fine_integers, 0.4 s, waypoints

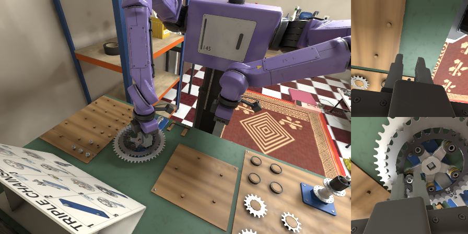R 509 -141 70, 0 0 -100, -48 -88 0, 15. L 373 87 127, 0 0 -100, -100 -1 0, 24. Base. Camera 840 99 546, -70 -28 -65, -43 90 8
50950,-14104,6976,-30415,7727,-3,1541,37338,8666,12713,22338,-22038,53,2411,0,0,0

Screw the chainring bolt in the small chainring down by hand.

50918,-14076,6986,-29979,-9247,29,1541,37340,8677,12691,22338,-22041,45,2411,38,3,6
